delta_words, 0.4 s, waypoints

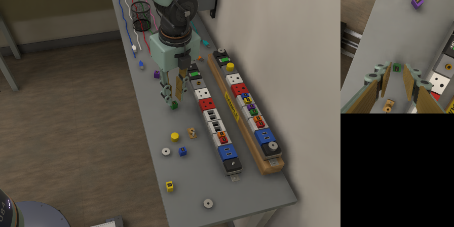R 20 759 676, 1 100 -1, 85 0 52, 30. Base. Camera 817, 1 78 62, 100 -1 0

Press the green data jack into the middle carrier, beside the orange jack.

R down 3 tipaway 0 B500500500
